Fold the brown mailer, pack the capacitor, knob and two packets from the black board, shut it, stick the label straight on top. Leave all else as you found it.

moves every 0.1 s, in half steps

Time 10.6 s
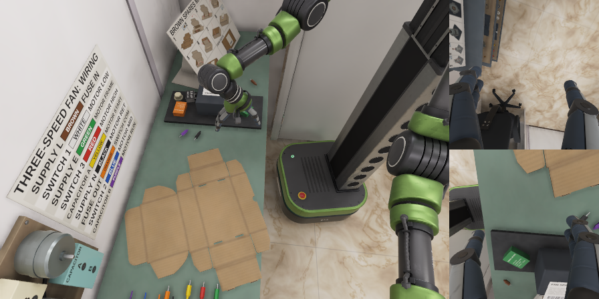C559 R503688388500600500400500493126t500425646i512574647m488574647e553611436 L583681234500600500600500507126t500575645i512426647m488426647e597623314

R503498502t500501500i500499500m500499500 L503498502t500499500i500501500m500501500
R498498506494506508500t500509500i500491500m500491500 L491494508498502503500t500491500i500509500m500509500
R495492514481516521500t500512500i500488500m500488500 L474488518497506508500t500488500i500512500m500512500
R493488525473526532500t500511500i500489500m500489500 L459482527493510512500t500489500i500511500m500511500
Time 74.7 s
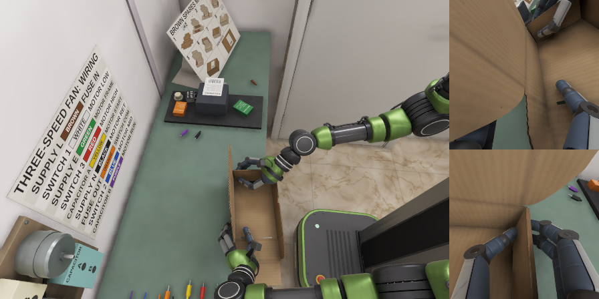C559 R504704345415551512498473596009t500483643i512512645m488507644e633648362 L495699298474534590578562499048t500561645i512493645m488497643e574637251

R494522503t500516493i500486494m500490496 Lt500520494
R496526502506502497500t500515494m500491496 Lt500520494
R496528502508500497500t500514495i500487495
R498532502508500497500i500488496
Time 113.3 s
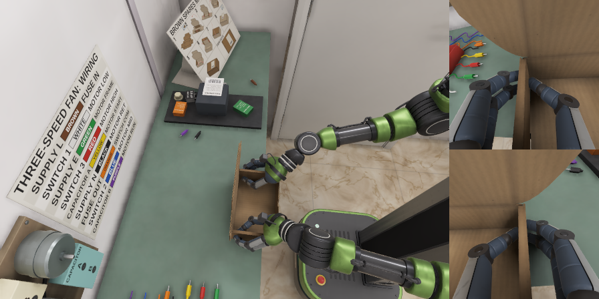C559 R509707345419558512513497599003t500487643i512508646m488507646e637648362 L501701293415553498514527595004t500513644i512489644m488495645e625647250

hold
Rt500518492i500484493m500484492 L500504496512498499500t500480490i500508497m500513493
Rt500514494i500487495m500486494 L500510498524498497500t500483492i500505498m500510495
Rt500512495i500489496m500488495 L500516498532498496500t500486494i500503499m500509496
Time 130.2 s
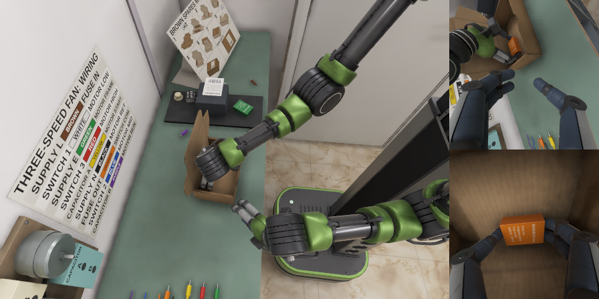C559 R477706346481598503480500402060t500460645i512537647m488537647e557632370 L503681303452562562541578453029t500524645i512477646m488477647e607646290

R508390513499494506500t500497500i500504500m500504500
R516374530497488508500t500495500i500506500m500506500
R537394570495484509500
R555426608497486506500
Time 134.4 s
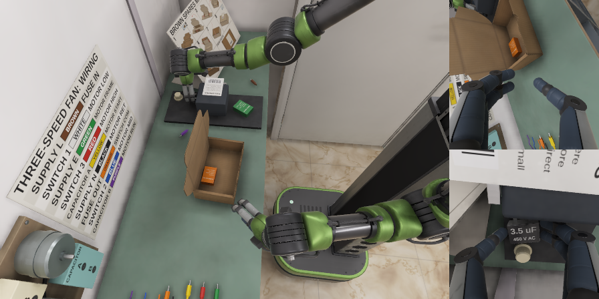C559 R455704441500600500506500400050t500465646i512533647m488533647e537620409 L503681303452562562541578453029t500524645i512477646m488477647e607646290

Rt500505500i500495500m500495500
Rt500506500i500495500m500495500
Rt500503499i500498500m500498500
Rt500507498i500495499m500495499
Rt500511497i500492498m500492498
R502496500t500512497
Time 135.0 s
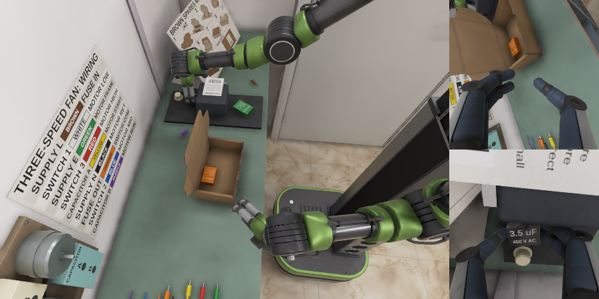C559 R455705441500600500506500400046t500468645i512530647m488530647e536620409 L503681303452562562541578453029t500524645i512477646m488477647e607646290

R502470500t500512497i500491498m500491498
R502436500
R504394498
R511368493500502500500t500511498
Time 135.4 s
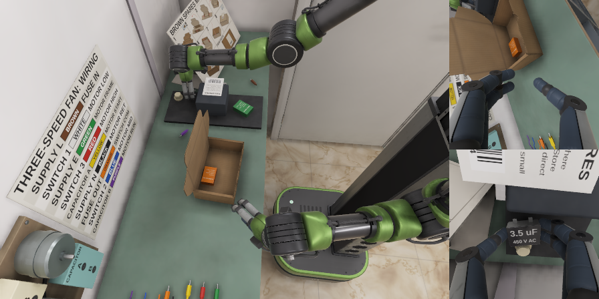C559 R455700441500600500506500400045t500468645i512530647m488531646e539623408 L503681303452562562541578453029t500524645i512477646m488477647e607646290

R537374469498504500500
R566396444494508501500
R593434418492510499500
R611466402492514499500
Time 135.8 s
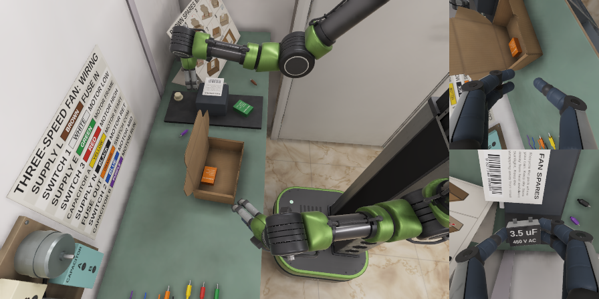C559 R462680434499600498503498400045t500468645i512530647m488530646e549631405 L503681303452562562541578453029t500524645i512477646m488477647e607646290

R618488391494514499500
R617496385494516499500
R610500378496516498500
R603504373498514498500
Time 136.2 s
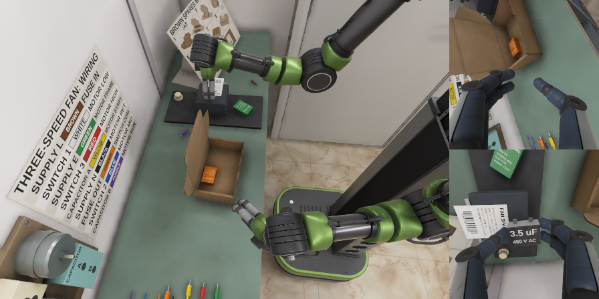C559 R480678416498600495495495400045t500468645i512530647m488530646e565640398 L503681303452562562541578453029t500524645i512477646m488477647e607646290

R595506366499506506500
R584508361499498512500
R563510355498492518500
R542512352496490519500
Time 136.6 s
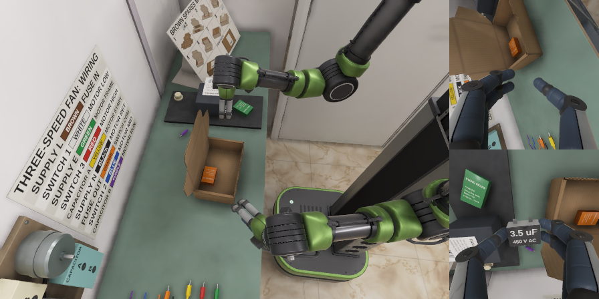C559 R494679394492600495494495400045t500468645i512530647m488530646e579645393 L503681303452562562541578453029t500524645i512477646m488477647e607646290

R518514351494490517500
R498516351492492515500
R484518351491494511500
R476518352491496507500
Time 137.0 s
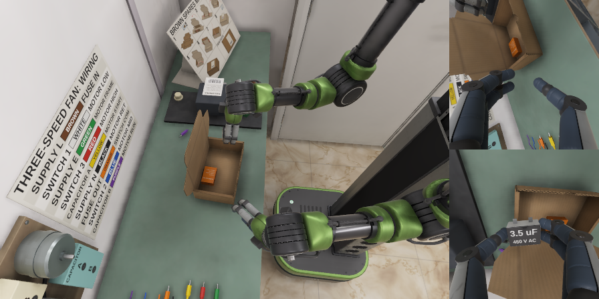C559 R495682370484598492499492400045t500468645i512530647m488530646e581645389 L503681303452562562541578453029t500524645i512477646m488477647e607646290

R474520354
R475528362494500499500
R481552392499508490500
R485578427504516481500
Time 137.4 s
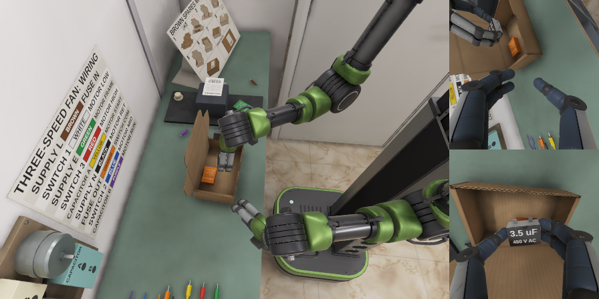C559 R490687348484598490499489401045t500468645i512530647m488530646e573641380 L503681303452562562541578453029t500524645i512477646m488477647e607646290

R491598459511526474500
R496600482517530472500
R499584494513524478500
R502560500508516487500
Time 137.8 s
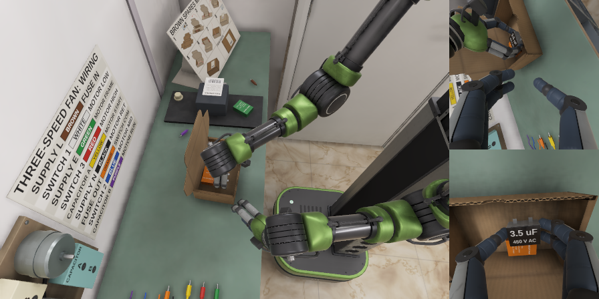C559 R489703343498600498484498401045t500468645i512530647m488530646e560634371 L503681303452562562541578453029t500524645i512477646m488477647e607646290

R504534503
hold
hold
R502500502
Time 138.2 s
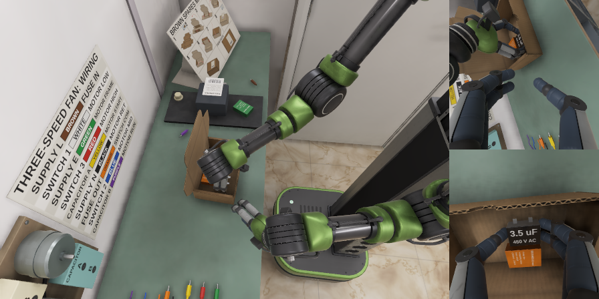C559 R489707343500600500480500402045t500468645i512530647m488530646e558632370 L503681303452562562541578453029t500524645i512477646m488477647e607646290

hold
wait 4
R502498504
hold
hold
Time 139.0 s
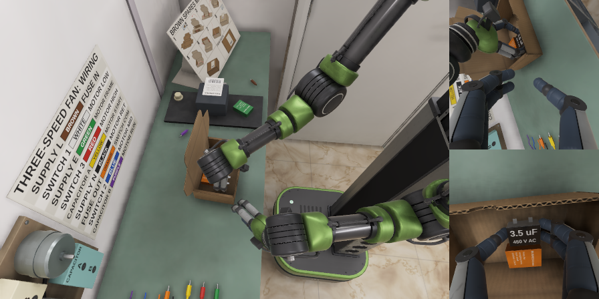C559 R489707343500600500480500402045t500468645i512530647m488530646e558632370 L503681303452562562541578453029t500524645i512477646m488477647e607646290

hold
Rt500508499i500493499m500493499
Rt500503500i500498500m500498500
Rt500499500i500501500m500501500
Rt500498500i500502500m500502500
Rt500497500i500503500m500503500
